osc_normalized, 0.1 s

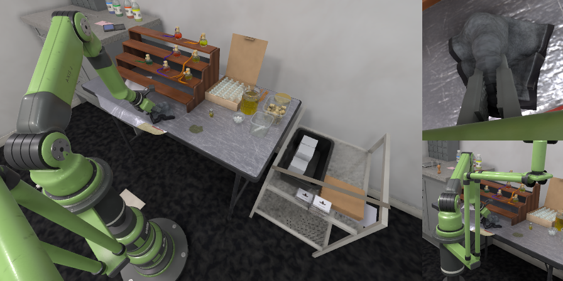R 437 265 28, 62 -1 -78, -5 -100 -2, 10. Camera 58 -428 634, 49 44 -75, 67 -75 0

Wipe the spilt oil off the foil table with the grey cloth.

[0.031, -0.137, 0.008, 0.000, 0.014, -0.112, 0.89]
